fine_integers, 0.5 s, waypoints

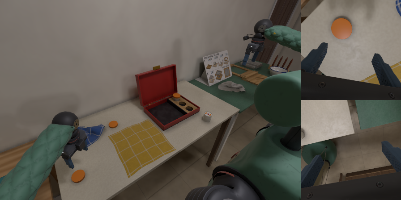R 472 -630 1167, 0 0 -100, 0 -100 0, 110. L 569 493 929, 2 3 -100, 63 -78 -1, 84. Base. Camera 57 457 1531, 67 -47 -58, -57 -82 1
47241,-62974,116729,-31381,-6,37,11000,56944,49259,92934,-29393,-10358,-513,8413,0,0,0

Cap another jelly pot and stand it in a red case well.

47261,-62935,116734,-31379,-3,52,11000,55600,52472,88330,-30376,-8241,36,8413,-4,2,1
